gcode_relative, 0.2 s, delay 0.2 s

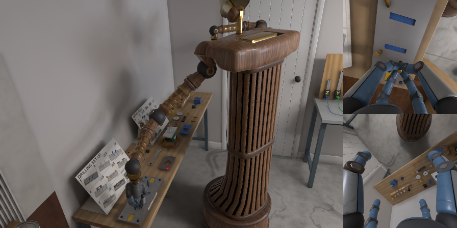R 498 -230 531, 0 0 -100, 71 71 -1, 195, tips 0 -110 179, 109 0 179, 0 109 179, -109 0 179. L -63 927 70, 6 -1 -100, 9 -100 1, 6, tips 0 12 179, 13 0 178, 0 -13 179, -12 0 178. Base. Camera -1095 1319 1195, 74 -49 -46, -58 -81 -8

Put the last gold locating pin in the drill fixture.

T2 G91 G1 X1.5 Y-0.8 Z0.8 A0.0 B0.0 C0.0 S0.0
